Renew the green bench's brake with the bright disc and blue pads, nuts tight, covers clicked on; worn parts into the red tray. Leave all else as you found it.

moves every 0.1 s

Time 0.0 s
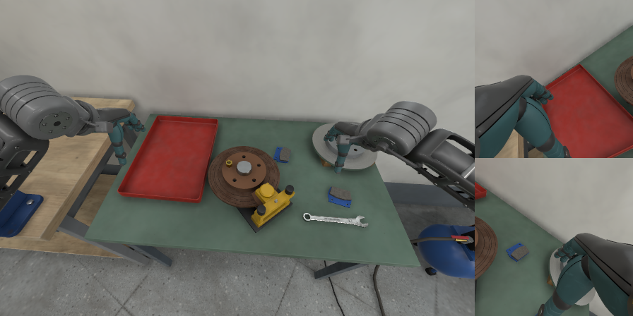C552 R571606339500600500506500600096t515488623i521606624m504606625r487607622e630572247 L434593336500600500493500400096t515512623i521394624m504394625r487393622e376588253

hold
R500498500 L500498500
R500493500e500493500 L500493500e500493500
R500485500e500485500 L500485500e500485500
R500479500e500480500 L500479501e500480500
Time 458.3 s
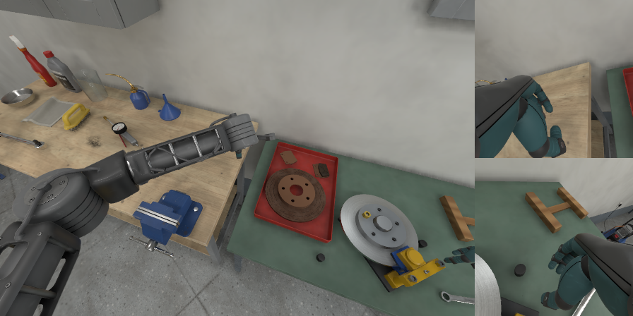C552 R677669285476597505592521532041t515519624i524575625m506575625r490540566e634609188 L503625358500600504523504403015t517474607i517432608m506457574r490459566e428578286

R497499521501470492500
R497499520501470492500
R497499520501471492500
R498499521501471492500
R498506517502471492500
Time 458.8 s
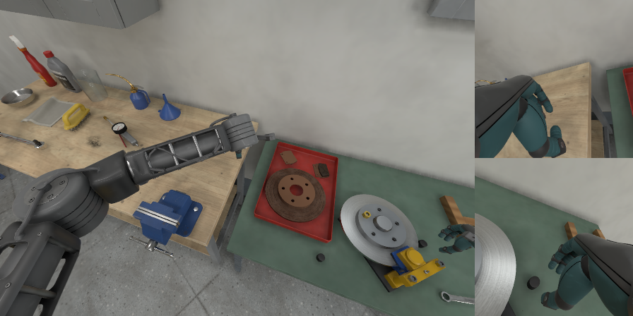C552 R676669296491600497563508577041t515519624i524575625m506575625r490540566e637605193 L503625358500600504523504403015t517474607i517432608m506457574r490459566e428578286

R498513512503472493500
R498520505503478495500
R500522501502486497500
R500515500501494499500
R500506500
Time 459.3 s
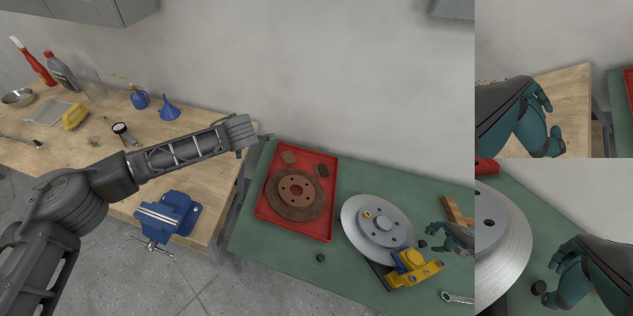C552 R676678299500600500534500594041t515519624i524575625m506575625r490540566e635608196 L503625358500600504523504403015t517474607i517432608m506457574r490459566e428578286

hold
R500500500
R499501500
R498510500500499500500
R497520500
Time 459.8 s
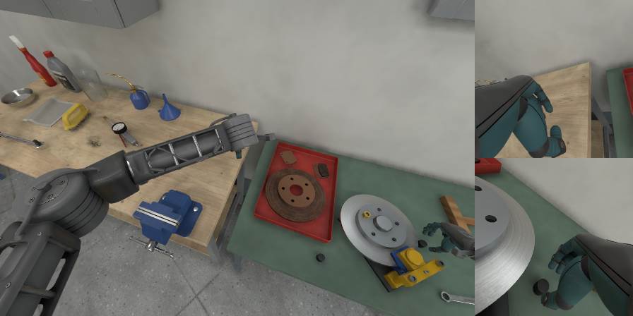C552 R676681299500600500533500594041t515519624i524575625m506575625r490540566e635609196 L503625358500600504523504403015t517474607i517432608m506457574r490459566e428578286

R497524500
R499522500
R500513500
R500504500
hold
Rt500506500i500496500m500496500
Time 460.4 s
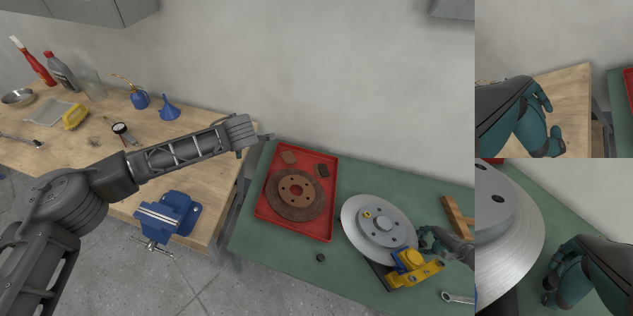C552 R675688299500600500533500594041t515519624i524575625m506575625r490540566e632613198 L503625358500600504523504403015t517474607i517432608m506457574r490459566e428578286

hold
Rt500506500i500496500m500496500
Rt500505500i500496500m500496500
Rt500504500i500496500m500496500
Rt500504500i500496500m500496500
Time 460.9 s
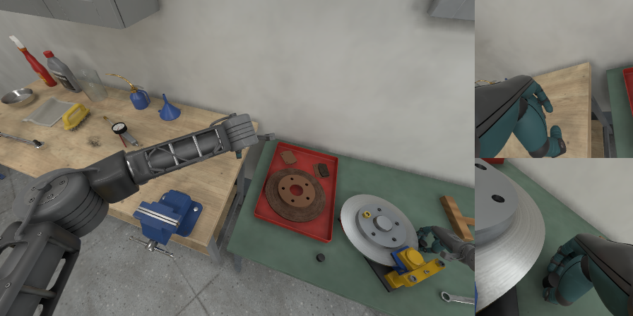C552 R675688299500600500533500594026t515527624i524568625m506568625r490540566e632613198 L503625358500600504523504403015t517474607i517432608m506457574r490459566e428578286

Rt500504500i500496500m500496500
Rt500504500i500496500m500496500
Rt500504500i500496500m500496500
Rt500499500i499496500m500501500
Rt500504499i499499500m500499500
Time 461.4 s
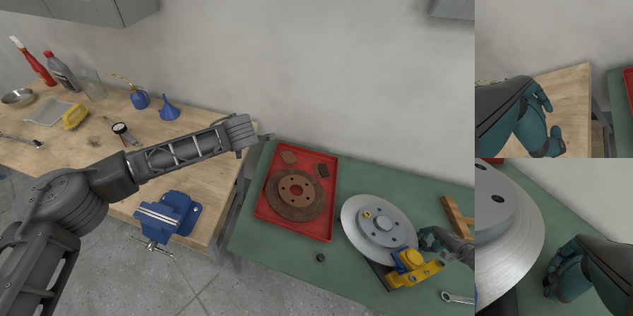C552 R675688299500600500533500594020t515529625i524563625m506565625r490540566e632613198 L503625358500600504523504403015t517474607i517432608m506457574r490459566e428578286

Rt501510497i499498499m500497499r500500499
Rt501513496i499497498m500495498r500500497
Rt501509498i500497499
Rt501509498i499495499r500500497
Rr500500497
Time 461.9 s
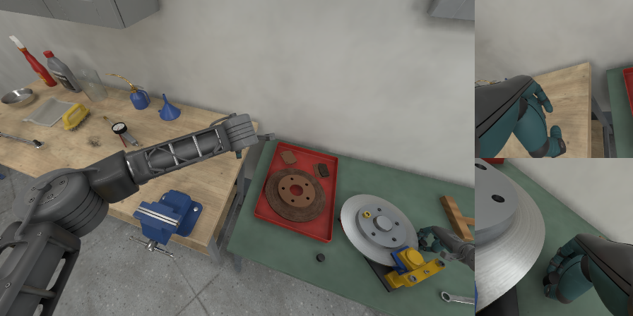C552 R675688299500600500533500594018t515531624i524564625m506565625r490540563e632613198 L503625358500600504523504403015t517474607i517432608m506457574r490459566e428578286

Rt501510497
Rr500500497
hold
Rr500501497
hold
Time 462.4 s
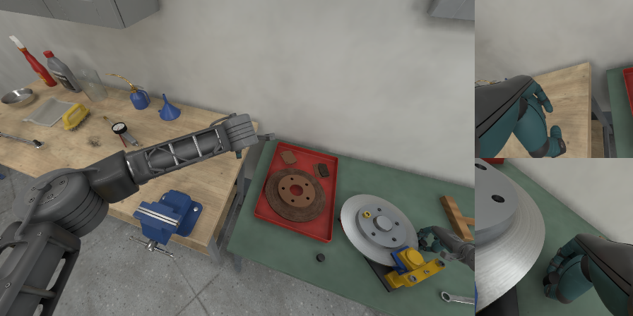C552 R675688299500600500533500594018t515532624i523564625m506565625r490540558e632613198 L503625358500600504523504403015t517474607i517432608m506457574r490459566e428578286

R501500500
Rr500501499
hold
hold
R500488500r500501499
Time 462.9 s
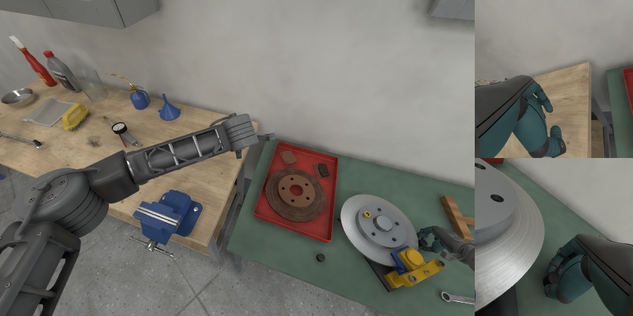C552 R675688299500600500533500594018t515532624i523564625m506565625r490542556e632613198 L503625358500600504523504403015t517474607i517432608m506457574r490459566e428578286

R500475500501499500500e510484491
R501462500500495500500
R500456499500492500500
R496454495500488500500t500510497i500494498m500494498
R490458488500485500500t500511497
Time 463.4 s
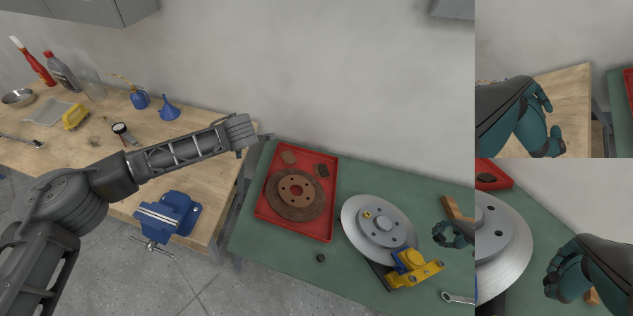C552 R674666297500600500519500598017t515531624i524563625m506565625r490543556e638601192 L503625358500600504523504403015t517474607i517432608m506457574r490459566e428578286

R482466478500482500500i499494498
R476475470500480501500t501513496m500493497
R473479466499481501500t502513496
R475481467499483501500
R482491474500488500500m499493498
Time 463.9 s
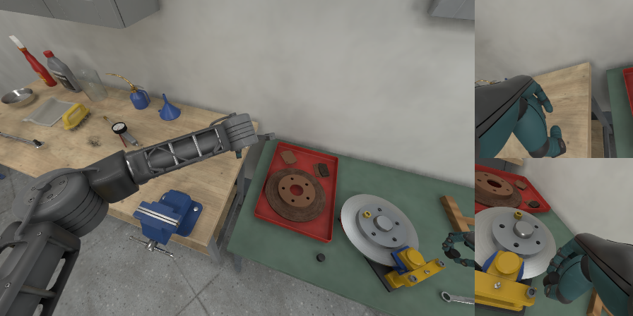C552 R662653281501600501486500599017t515532624i524563625m506565625r490543556e635601176 L503625358500600504523504403015t517474607i517432608m506457574r490459566e428578286

R488502483500493500500
R494504492
R498502498500499501500
hold
hold
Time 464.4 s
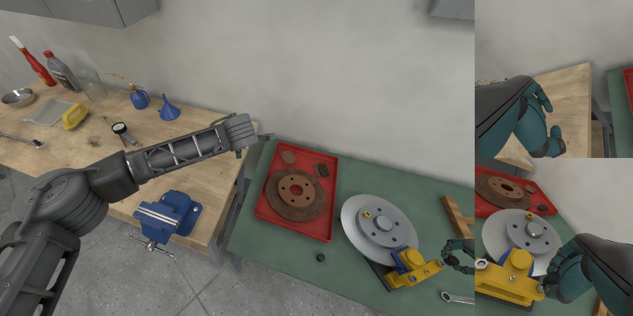C552 R660654278500600501482499598017t515532624i524563625m505564625r490543556e633604172 L503625358500600504523504403015t517474607i517432608m506457574r490459566e428578286

R500500500499500500500
hold
R500505500500500500500
R499515499
R499517498
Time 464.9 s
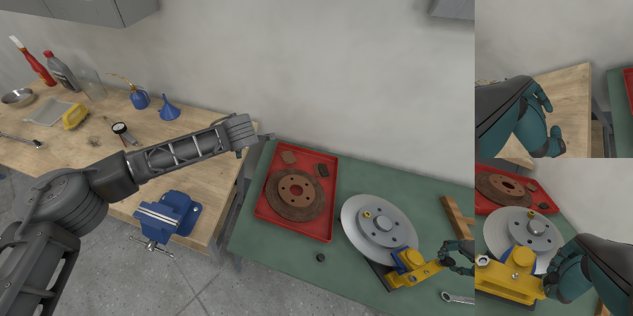C552 R660658278500600500482500598017t515532624i524563625m505564625r490543556e633604173 L503625358500600504523504403015t517474607i517432608m506457574r490459566e428578286

R500509499
R500502500501500500500
hold
hold
R500501500
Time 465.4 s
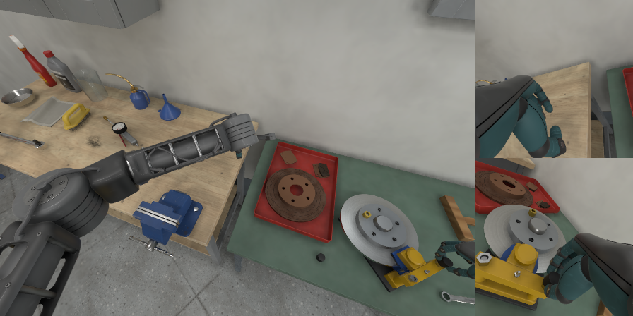C552 R660659278500600501482499598017t515532624i524563625m505564625r490543556e632605172 L503625358500600504523504403015t517474607i517432608m506457574r490459566e428578286

R501503500
R500505500
R500505500
R500505500
R500505500
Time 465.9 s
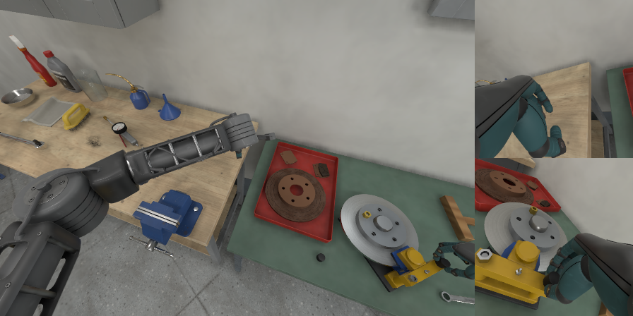C552 R660662278500600501482499598017t515532624i524563625m505564625r490543556e632606173 L503625358500600504523504403015t517474607i517432608m506457574r490459566e428578286

R500505500
R500505500
R500504500
R500500500
hold
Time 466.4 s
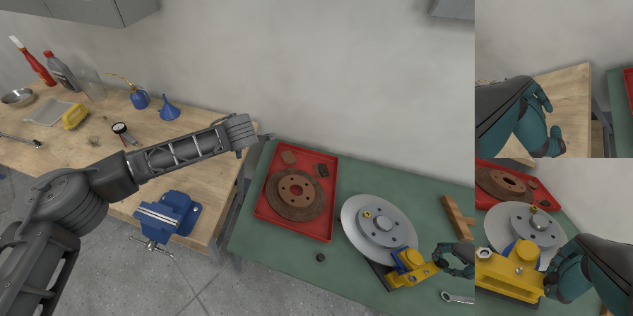C552 R660663278500600501482499598017t515531624i524563625m505564625r490543556e631606173 L503625358500600504523504403015t517474607i517432608m506457574r490459566e428578286

hold
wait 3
Rt500509498i500496499m500496499
Rt500503500i500499500m500499500
Rt500499500i500501500m500501500
Rt500497500i500504500m500503500
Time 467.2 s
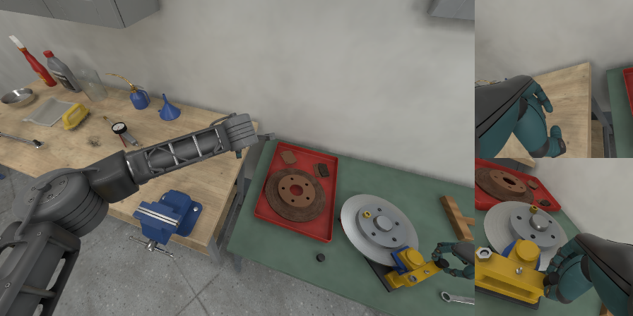C552 R660662278500600501482499598020t515530625i524564625m505565625r490543556e632606173 L503625358500600504523504403015t517474607i517432608m506457574r490459566e428578286

Rt500494500i500506500m500505500
Rt500491500i500508500m500508500r500498505
Rt501494500i500504500m501505500r500499505
Ri500502500m501502500r500499505
R500496500r500499506
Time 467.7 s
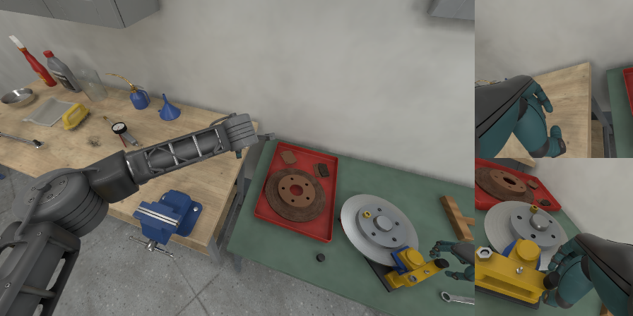C552 R660663278500600501482499598035t515522624i524571625m506572625r490541561e632606173 L503625358500600504523504403015t517474607i517432608m506457574r490459566e428578286

R500484503
R499476508
R498486517
R498501522r500500501
R498508515
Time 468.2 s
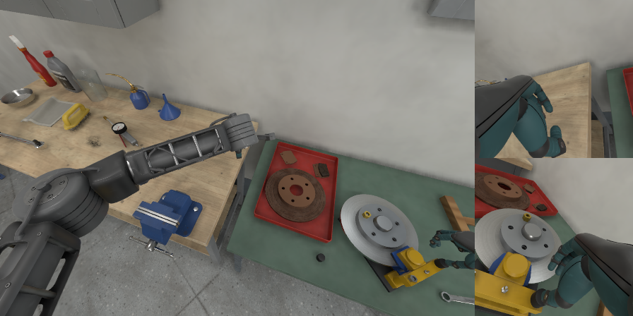C552 R659657285500600501482499598035t515522624i524571625m506572625r490540566e634604177 L503625358500600504523504403015t517474607i517432608m506457574r490459566e428578286

R499509504
R500510499
R499513498t499501500
hold
R498512497t497502500
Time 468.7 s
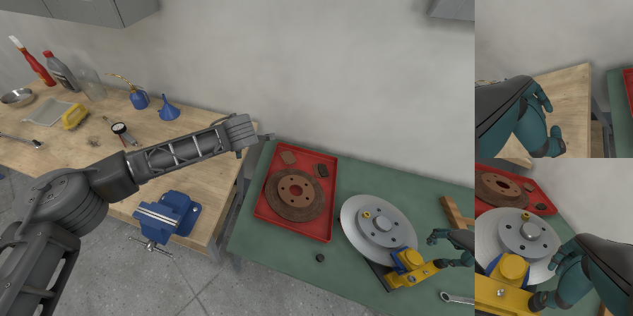C552 R659658286500600501482499598037t517520624i524571625m506572625r490540566e635603179 L503625358500600504523504403015t517474607i517432608m506457574r490459566e428578286

Rt497503500
Rt496503500
Rt496504500
hold
R498503496t496505500
R498488496t495503500i500503500m500502500
R491478499501498500500t496500500m500503500e500495494
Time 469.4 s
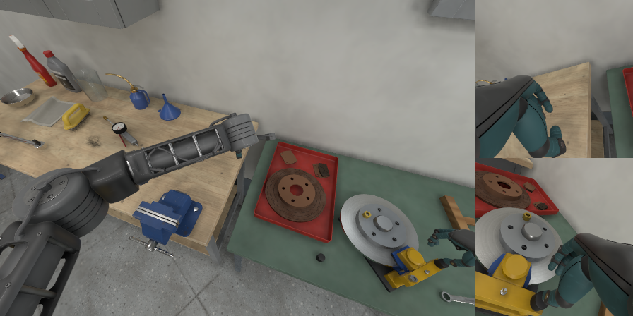C552 R659656285500600500482500598034t513523624i524572625m506572625r490540566e635603179 L503625358500600504523504403015t517474607i517432608m506457574r490459566e428578287

R480476501501494500500t501496500e501494494
R465489501501492500500t503496500e499499494
R453507500500491501500e496504494
R447517501500490501500e496504496
R447518502500490500500
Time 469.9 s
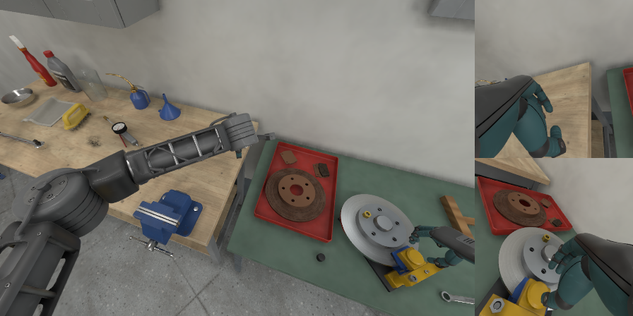C552 R639654286500600501468499595041t515519624i524574625m506575625r490540566e634603176 L503625358500600504523504403015t517474607i517432608m506457574r490459566e428578287

R448518501500491500500
R447518501500491500500
R447518501500490500500
R448518501500490500500e504499511
R448518501500491501500
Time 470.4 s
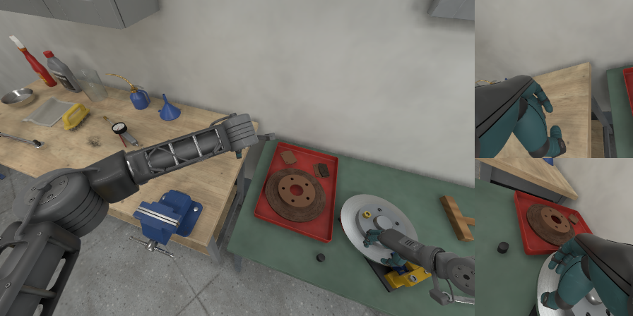C552 R610664286500600500451500587041t515519624i524574625m506575625r490540566e635604178 L503625358500600504523504403015t517474607i517432608m506457574r490459566e428578286

R447518501500491501500
R447517502500491500500
R448517502500491500500
R456519501500492500500
R468520500500495501500
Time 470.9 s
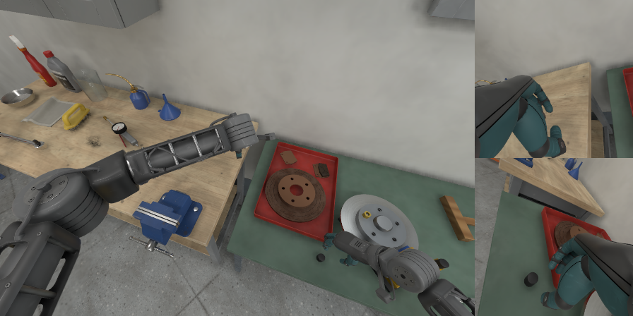C552 R582673287500600500438500578041t515519624i524574625m506575625r490540566e633610188 L503625358500600504523504403015t517474607i517432608m506457574r490459566e428578286

R482515500500497501500
R494507500
hold
hold
R500502500
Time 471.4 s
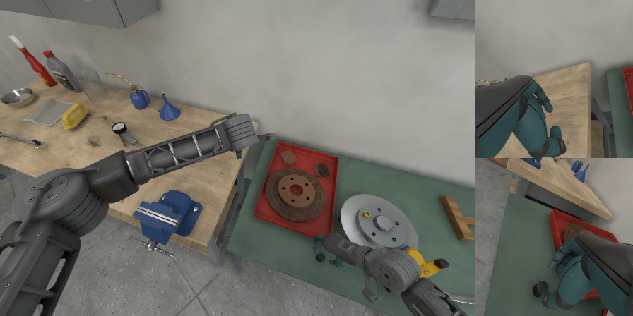C552 R578677287500600500436500576041t515519624i524574625m506575625r490540566e631614189 L503625358500600504523504403015t517474607i517432608m506457574r490459566e428578286

R501510499
R501519499
R501524499
R500522500
R500513500
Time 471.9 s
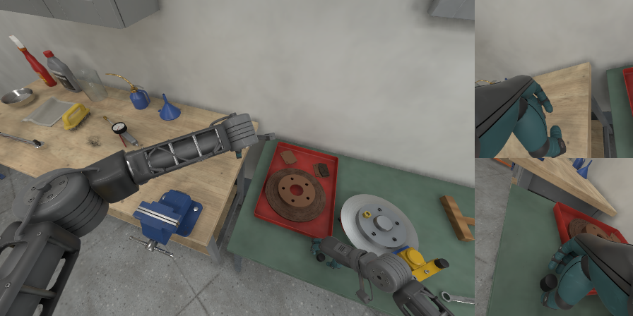C552 R578687286499600500436500577041t515519624i524574625m506575625r490540566e628618189 L503625358500600504523504403015t517474607i517432608m506457574r490459566e428578286

hold
hold
R500500500t500506500i500496500m500495500
hold
Ri500496500m500495500
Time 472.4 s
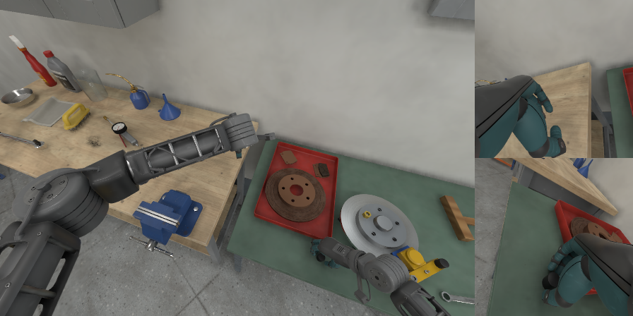C552 R578688286500600500436500577032t515524624i524571625m506571625r490540566e628618189 L503625358500600504523504403015t517474607i517432608m506457574r490459566e428578286

Rt500504500i500496500m500495500
Rt500504500i500496500m500495500
Rt500504500i500496500m500495500
Rt500504500i500496500m500495500
Rt500504500i500496500m500495500
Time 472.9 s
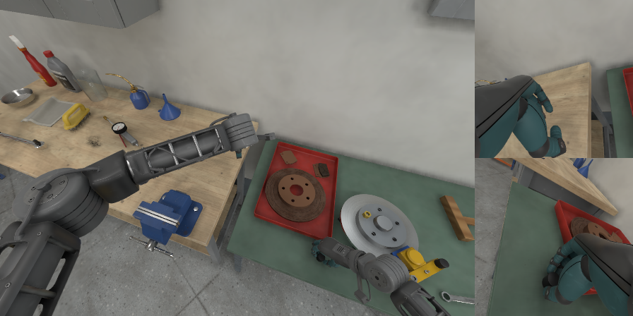C552 R578688286499600500436500577021t515529625i524565625m506564626r490540566e628618189 L503625358500600504523504403015t517474607i517432608m506457574r490459566e428578286

Rt500499500i500496500m500499500
Ri500496500
Ri500495500
Rt500502499i500499500m500499499
Rt500508498i499499499m500497498r500500499
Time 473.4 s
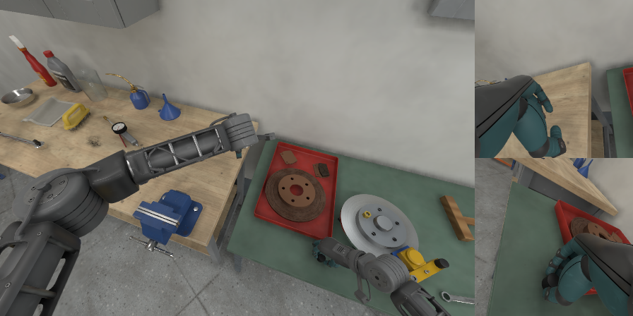C552 R578688286499600500436500577020t515527624i524561626m506563625r490540566e628618189 L503625358500600504523504403015t517474607i517432608m506457574r490459566e428578286

Rt501511498i499498499m500495499r500500497
Rt501509498m500496499
Rt501509498i499496499m500495499r500500497
Rt501510498i499495499m499495498r500500497
hold
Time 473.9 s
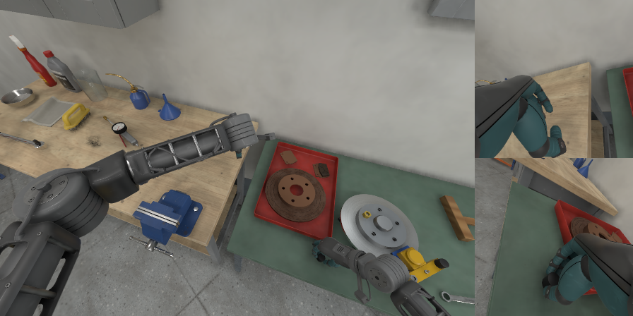C552 R578688286499600500436500577018t515529624i524562626m506562625r490540561e628618189 L503625358500600504523504403015t517474607i517432608m506457574r490459566e428578286

Ri499495498r500500497
R501498500t501511497m500494498
R505488499500501500500i499495498r500501497
R511477496500503500500e509486492
R525473491500507500500r500501498e513476484
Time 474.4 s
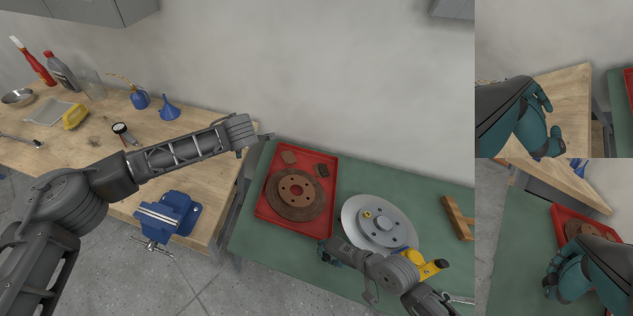C552 R581681285499600500438500579017t515530624i524562625m506562625r490541558e630615187 L503625358500600504522504403015t517474607i517432608m506457574r490459566e428578286

R537474487500510500500i499494499r500501498e515467477
R544474486500512500500i499494498m500494497e511468473
R544474486500512500500t501513496i499493498m500493497r500501499e503477469
R543474486500512500500e495488467
R544474485500512500500t501514496
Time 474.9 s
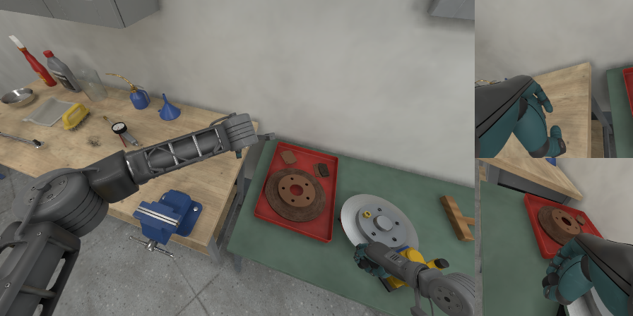C552 R605667278499600500457499590017t515529624i524561625m506562625r490543556e633601172 L503625358500600504523504403015t517474607i517432608m506457574r490459566e428578286

R545474486500512499500e482507469
R545474486500512499500e479514474
R544474486500513500500e478517480
R543476486500512500500e481516486
R534486489500509500500e488510492
